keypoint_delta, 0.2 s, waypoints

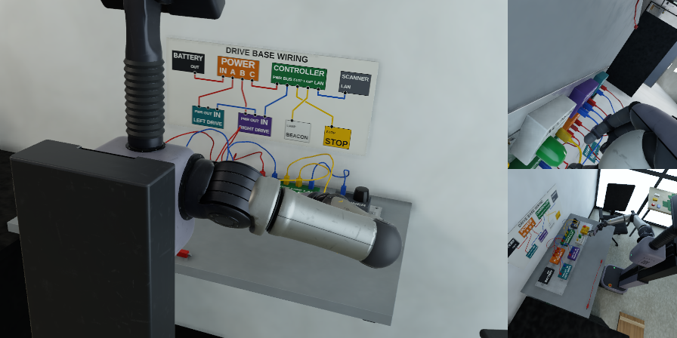R 146 644 1325, 10 35 93, -99 3 10, 15, tips 12 20 105, 13 59 106, 6 36 62, -8 34 55. Base. Camera 735, 2 38 92, 100 -5 0

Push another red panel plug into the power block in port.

R451501469437486513437485494t500500500i499500500m500500500r500500500 B500500500
